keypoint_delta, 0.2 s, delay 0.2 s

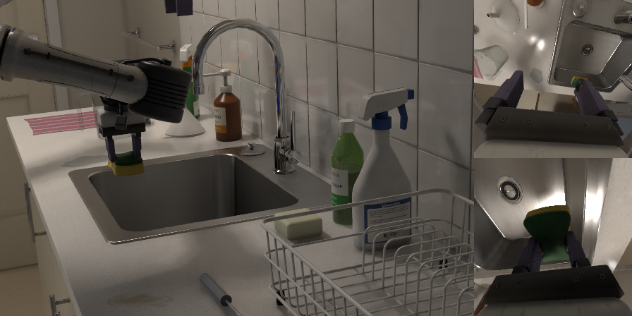R -276 445 1697, 0 100 0, -94 0 -33, 45. L -152 156 1966, 0 100 0, 34 0 -94, 94. Base. Camera 1432, -1 27 96, 100 6 0

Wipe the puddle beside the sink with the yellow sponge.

R500500500496500498504500501 L500500500 B500522500
